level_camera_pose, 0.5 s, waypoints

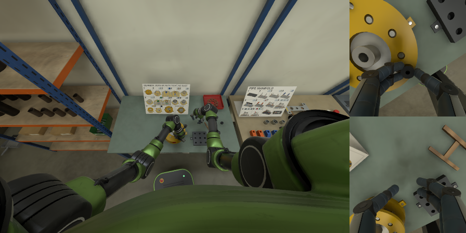R 190 909 481, 0 100 0, 86 0 -51, 34, tips 0 -26 145, 12 25 146, -12 25 147. L 36 924 323, 0 100 1, 71 1 -70, 17, tips 0 19 144, 12 -15 146, -12 -15 145. Base. Head -11 60. Camera 1828, 0 87 50, 100 0 0
R547727370500600500586500449034t500500500i500500500m500500500 L509731331500600501571501430017t500500500i500500500m500500500 B500500500 E500500

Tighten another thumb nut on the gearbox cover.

Rt500500499 L509731331500600500449500414002t500467481i500525488m500524488
